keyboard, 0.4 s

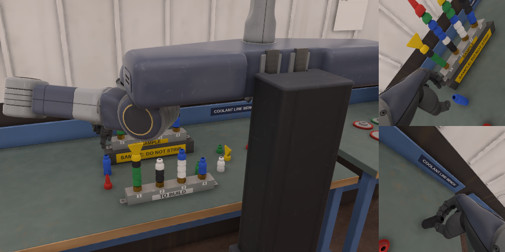R 353 609 1466, 10 99 9, -10 -8 99, 14, tips 15 30 124, 24 59 125, 6 59 126, -10 40 63, -21 39 57. L -301 561 1131, -9 99 9, -3 8 -100, 38, tips 15 -20 125, 23 -73 125, 7 -74 125, -10 -41 66, -21 -39 59. Base. Camera 1555, 1 40 92, 100 -2 0

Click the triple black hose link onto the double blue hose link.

R> a34 r64 s50 q4 x14 thumb 1 5 -2 index 0 -1 -1 middle -1 -3 -2 ring 0 0 -3 little 0 0 -2 L> a2 f20 w2 x1 ring 0 1 0
